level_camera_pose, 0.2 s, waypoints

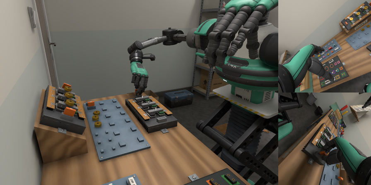R -4 320 803, -22 96 -19, 43 -8 -90, 2, tips 13 37 124, 24 55 124, 5 55 125, -10 43 56, -22 42 51. L 183 68 356, 0 100 0, 92 0 39, 96, tips 15 12 123, 21 -106 124, 4 -106 125, -13 -107 122, -28 -104 102. Base. Camera 387, 0 38 93, 100 0 0
R499580451478596481543492410002t500500500i500500500m500500500r500500500l500500500 L546517339500600500592500539096t500500500i500500500m500500500r500500500l500500500 B500500500

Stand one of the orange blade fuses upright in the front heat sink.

R499585451480596482543492410000t507537480i495483493m501482490 L545517339500600500592500539096
